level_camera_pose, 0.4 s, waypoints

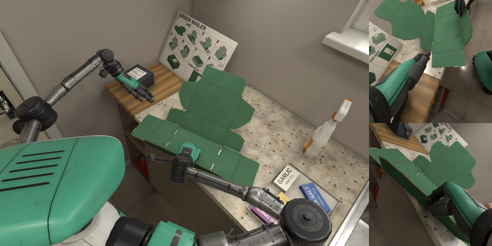R 40 752 461, 5 98 18, 25 -19 95, 0, tips 18 41 124, 23 55 126, 4 51 124, -12 48 121, -28 49 110. L -212 721 737, -13 97 -18, -99 -13 1, 28, tips 55 -104 74, 27 -143 97, 5 -150 106, -18 -145 97, -40 -123 85. Base. Camera 1708, 4 76 65, 100 -5 0
R510688365505598518525481595000t500500500i500500500m500500500r500500500l500500500 L447680434487597482401487501028t500500500i500500500m500500500r500500500l500500500 B500500500

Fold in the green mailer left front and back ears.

R510689365505598517526482595000t502532483i496480491m500494497r500498499 L462688441489597481401489506028m500497496r500499499l500500499
